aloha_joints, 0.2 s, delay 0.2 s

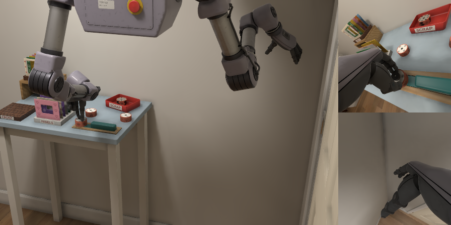R joints 13 19 106 -10 -91 91, 535 -443 341, 46 15 -87, 13 -99 -10, 96, tips 15 -12 123, 26 105 124, 5 106 125, -16 106 122, -40 102 103. L joints -25 8 95 -24 -44 56, 306 370 49, -1 -2 -100, -80 -60 1, 34, tips 15 -22 124, 23 -72 126, 5 -71 125, -11 -40 66, -27 -38 60. Torso joints 781. Base. Camera -1211 -495 816, 88 27 -40, 29 -96 1
[-0.435, 0.132, 1.650, -0.413, -0.762, 0.972, 0.35, 0.015, -0.022, 0.124, 0.023, -0.072, 0.126, 0.005, -0.071, 0.125, -0.011, -0.040, 0.066, -0.027, -0.038, 0.060, 0.234, 0.328, 1.855, -0.178, -1.591, 1.589, 1.00, 0.015, -0.012, 0.123, 0.026, 0.105, 0.124, 0.005, 0.106, 0.125, -0.016, 0.106, 0.122, -0.040, 0.102, 0.103, 0.781, 0.000, 0.000, 0.000]

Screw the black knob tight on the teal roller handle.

[-0.227, -0.011, 1.484, -0.683, -1.303, 1.744, 0.27, 0.015, -0.029, 0.124, 0.023, -0.067, 0.125, 0.005, -0.068, 0.125, -0.011, -0.040, 0.065, -0.027, -0.038, 0.059, 0.234, 0.328, 1.855, -0.177, -1.592, 1.589, 1.00, 0.015, -0.012, 0.123, 0.026, 0.105, 0.124, 0.005, 0.106, 0.125, -0.016, 0.106, 0.122, -0.040, 0.102, 0.103, 0.781, 0.000, 0.000, 0.000]
